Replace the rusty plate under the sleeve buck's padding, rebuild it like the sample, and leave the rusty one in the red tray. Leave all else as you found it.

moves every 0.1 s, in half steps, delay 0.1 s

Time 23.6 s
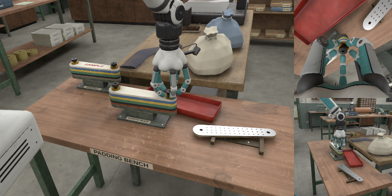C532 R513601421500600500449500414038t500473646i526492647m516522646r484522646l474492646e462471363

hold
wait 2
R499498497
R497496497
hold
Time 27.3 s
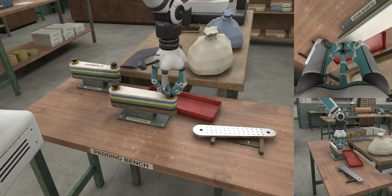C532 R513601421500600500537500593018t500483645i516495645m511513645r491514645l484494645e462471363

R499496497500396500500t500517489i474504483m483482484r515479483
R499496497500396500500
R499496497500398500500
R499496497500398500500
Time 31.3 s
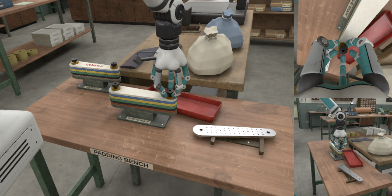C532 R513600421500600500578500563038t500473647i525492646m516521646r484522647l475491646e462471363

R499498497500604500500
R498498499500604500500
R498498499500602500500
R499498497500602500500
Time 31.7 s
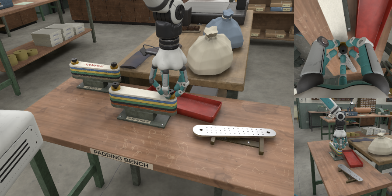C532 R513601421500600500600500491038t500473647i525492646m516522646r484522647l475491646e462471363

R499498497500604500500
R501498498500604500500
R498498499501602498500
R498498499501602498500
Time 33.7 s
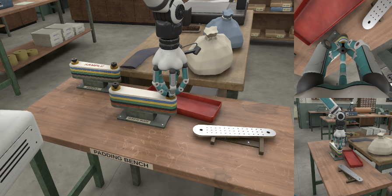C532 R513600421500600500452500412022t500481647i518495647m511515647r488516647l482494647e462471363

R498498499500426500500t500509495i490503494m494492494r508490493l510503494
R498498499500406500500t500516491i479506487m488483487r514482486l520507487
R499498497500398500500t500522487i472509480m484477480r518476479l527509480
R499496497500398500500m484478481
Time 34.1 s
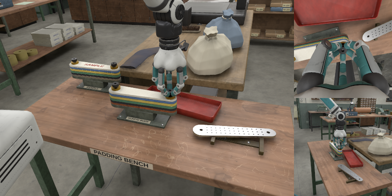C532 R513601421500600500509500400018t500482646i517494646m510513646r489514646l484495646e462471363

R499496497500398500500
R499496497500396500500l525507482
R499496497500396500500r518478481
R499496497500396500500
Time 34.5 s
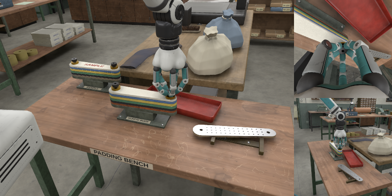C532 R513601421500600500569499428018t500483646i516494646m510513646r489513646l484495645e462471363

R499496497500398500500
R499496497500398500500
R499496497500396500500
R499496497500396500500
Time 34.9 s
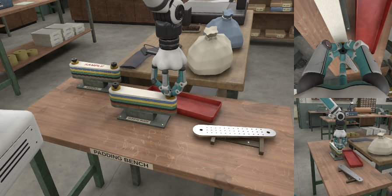C532 R513601421500600500600500505018t500483646i516494646m510513646r489513646l484495645e462471363

R499496497500398500500i474511481l526506482
R499496497500398500500
R499496497498396499500
R499496497498396499500
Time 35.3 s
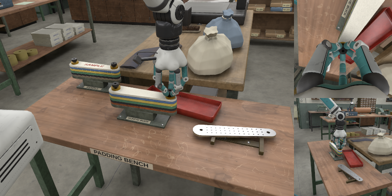C532 R513601421500600500568500573018t500483646i516494646m510513646r489513646l484495645e462471363

R499496497500396500500t500519488r519478480l526505482
R499496497500396500500
R499496497500396500500
R499496497500398500500
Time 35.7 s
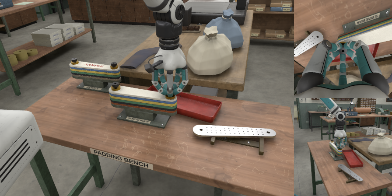C532 R513601421500600500497500600018t500483646i516495646m510513646r489513646l484495645e462471363

R499496497500398500500
R499496497500396500500
R499496497501396498500r520479480
R499496497501396498500
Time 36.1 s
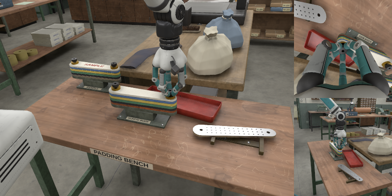C532 R513600421500600500428500570018t500483646i516495646m510513646r489513646l484495645e462471363

R499496497500396500500
R499496497498398499500
R499494497500398500500
R499494497500396500500
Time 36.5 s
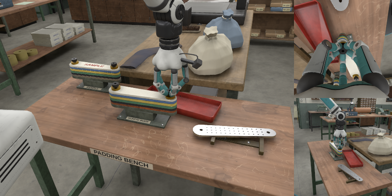C532 R513600421500600500400500500018t500483646i516495646m509513646r490514646l484495645e462471363

R499492497501404498500
R499492497501424498500
R499492497500448500500
R499492497500476500500i475511481m485478481
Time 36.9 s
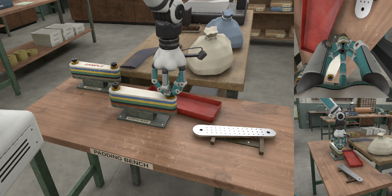C532 R513600421500600500419500441018t500483646i516495646m509513646r490514646l484495645e462471363

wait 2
Rt500511494i485507491m491487491r511487490l515504491
Rt500501499i498500499m499499499r501499499l502500499
Rt500499500i500499500m500501500r500501500l499500500
R499494497500502500500i500499500
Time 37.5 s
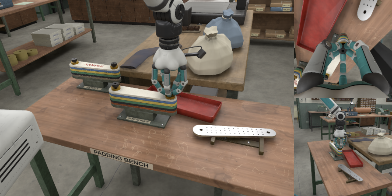C532 R513600421500600500423500436019t500482646i517495646m510514646r489515646l483494646e462471363

R498494499500504500500t500500499i500500499m500500499r501500499l500500499
R498496499500510500500t500500499i501500499m501500499r500500499
R498498499500528500500t500496499i504499499m503503499r498503499l497499499
R498498499500550500500t500492500i508498500m506507500r495506500l493497500
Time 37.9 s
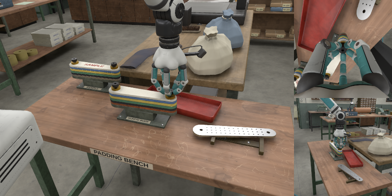C532 R513600421500600500421500439023t500480646i518494646m510515646r489517646l481494646e462471362

R499498497500574500500m505507501r495506500l492497500
R499498497500592500500t500496501i505499501r497504501l495498501
R499500497500600500500m501502501
R498500499501604498500l500500501
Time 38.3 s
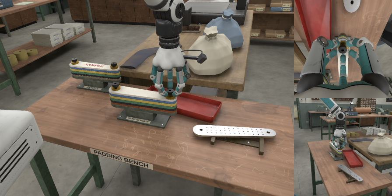C532 R513600421500600500401500486038t500473646i525492646m516521646r485522646l474491646e462471363

R498498499501604498500r500499500
R498498499500602500500
R499498497502602501500
R499498497502604501500
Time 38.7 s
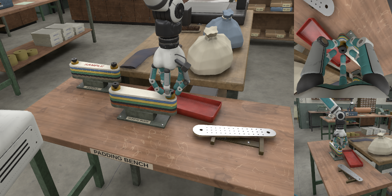C532 R513600421500600500419500559038t500473647i526492646m516522646r484522647l474491647e462471363

R499498497500604500500
R499498497500604500500
R498498499500602500500
R498498499500602500500
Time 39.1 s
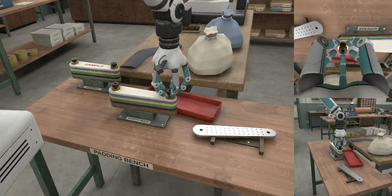C532 R513600421500600500483500599038t500473647i526492646m516522646r484522647l474491647e462471362

R498500499500604500500
R501498498500604500500
R501498498502602501500
R499498497502602501500
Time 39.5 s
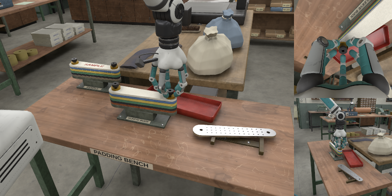C532 R513600421500600500557500582038t500473647i526492646m516522646r484522647l474491647e462471363

R499498497500604500500
R499498497500604500500
R498498499500602500500
R498498499500602500500
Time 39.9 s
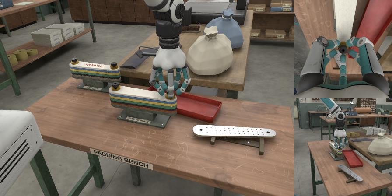C532 R513600421500600500598500519038t500473647i526492646m516522646r484522647l474491647e462471363

R498498499500604500500
R499498497501604498500
R499498497501604498500
R499498497500602500500
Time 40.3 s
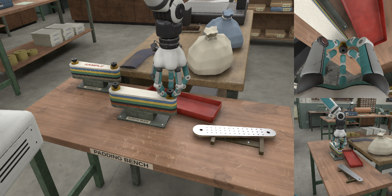C532 R513600421500600500584500446038t500473647i526492646m516522646r484522647l474491647e462471363

R498500499500602500500
R498500499500604500500
R499498497502604501500
R501498498503602499500
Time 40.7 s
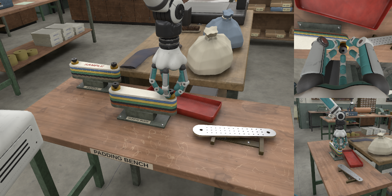C532 R513600421500600500522500402038t500473647i526492646m516522646r484522647l474491647e462471363

R501498498500594500500
R498498499500576500500
R498498499500552500500
R498498499500524500500
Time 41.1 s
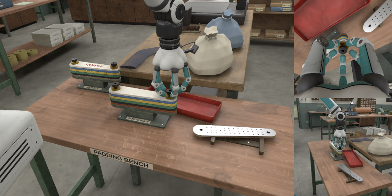C532 R513600421500600500456500410038t500473647i526492646m516522646r484522647l474491647e462471363

R499498497
hold
hold
Rt500503500i498501500m499498500r502497500l503501500
Rt500507500i494502500m497495500r504495500l507502500
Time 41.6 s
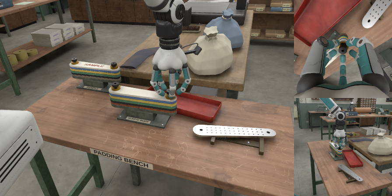C532 R513600421500600500447500416038t500473647i526492646m516522646r484522647l474491647e462471363

R498498499500496500500t500509500i491503500m495492500r506492500l509503500
R498498499500490500500t500505500i490503500m494492500r503496500l505502500
R499498497500472500500t500505500i495501500m497496500r503495500l506502500
R499498497500452500500t500501499i499500499m499499499r501498499l502501499
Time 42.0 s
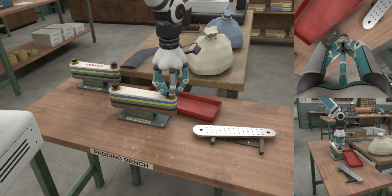C532 R513600421500600500452500412023t500480647i518494647m511516647r489516647l481494647e462471363

R499498497500426500500t500509495i490503493m494491493r508490493l513505492
R499498497500406500500t500515491i481506487m488483487r513483487l521508486
R499498497501398498500t500517490i478507485m487481485r514481485l523508484
R499496497501398498500t500518489i477507484m486480484r514480484l524509483
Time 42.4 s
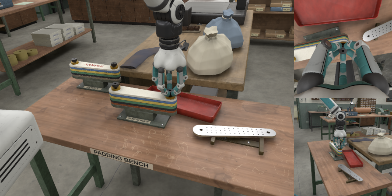C532 R513600421500600500508500400019t500482646i517495645m510514646r491514646l484494646e462471363

R499496497500398500500t500519488i474507483m484478482r515478482l526510482
R499496497500396500500l525511482
R499494497500396500500
R499494497500396500500
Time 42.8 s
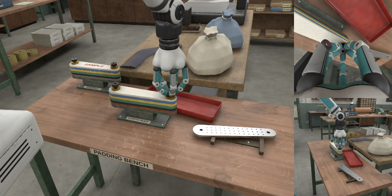C532 R513600421500600500569500427018t500483645i516496645m511514645r491513645l484493645e462471363

R499496497500398500500
R499494497500398500500
R499494497500396500500
R499496497500396500500
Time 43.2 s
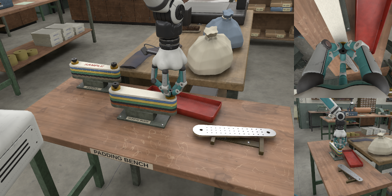C532 R513600421500600500600500505018t500483645i516496645m511514645r491513645l484494645e462471363

R499494497500396500500
R499494497498396499500
R499496497498398499500i474505482r516478482l525512482
R497496497500398500500
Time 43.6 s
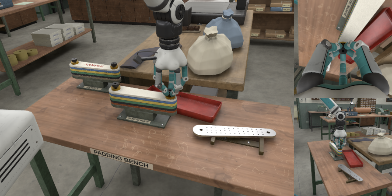C532 R513600421500600500568500574018t500483645i516496645m511514645r491513646l484494645e462471363

R497494497500396500500
R499494497500396500500
R499496497500396500500
R499496497500398500500
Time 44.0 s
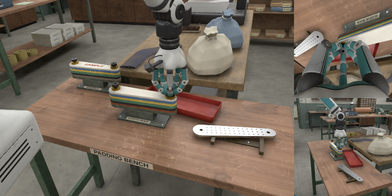C532 R513600421500600500497500600018t500483645i516495645m511514645r491514646l484494646e462471363

R499494497500398500500
R499494497500396500500
R499496497500396500500
R499496497501396498500
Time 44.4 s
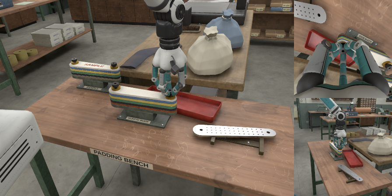C532 R513600421500600500436500577018t500483645i516495645m511514645r491514646l484494646e462471363

R499494497501396498500
R499494497500398500500
R499494497498398499500
R499492497500396500500
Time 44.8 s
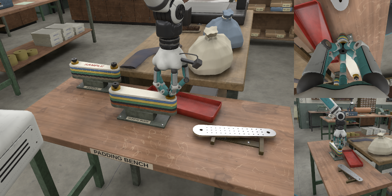C532 R513600421500600500400500501018t500483645i516495645m511514645r491514646l484494646e462471363

R499492497500404500500
R499492497501424498500
R499492497501448498500
R499492497500476500500
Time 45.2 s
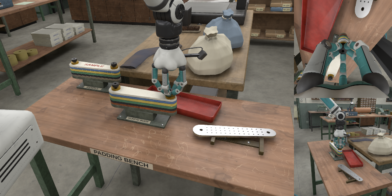C532 R513600421500600500419500441018t500483645i516495645m511513645r491514646l484494646e462471363

R499492497500494500500
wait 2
Rt500511495i485503492m490488492r509487491l515507491
Rt500501499i498500499m499499499r501499499l502501499
Rt500499500i501500500m501500500r500501500l499500500
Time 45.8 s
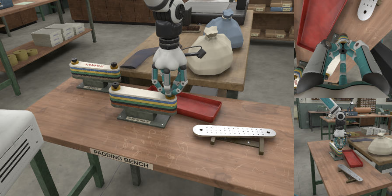C532 R513600421500600500423500436018t500483646i516495645m511514645r491514646l484494646e462471363

R499494497500504500500m501500500
R499494497500506500500t500500499i500500499m500500499r500500499l500500499
R498496499500510500500t500500499i501500499m500501499r500500499l500500499
R498498499500528500500t500496499i504499499m502504499r498503499l497499499
